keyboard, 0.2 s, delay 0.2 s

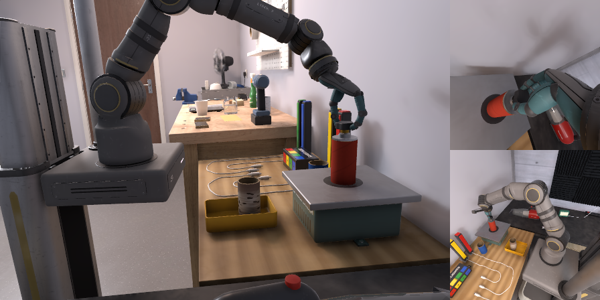R 261 125 703, -2 100 2, 64 3 -77, 29, tips 14 20 104, 18 61 105, 3 63 105. Base. Camera 365, -1 24 97, 100 5 0

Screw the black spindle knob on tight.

> e7 x1 thumb -3 -8 2 index 0 7 1 middle 0 5 1
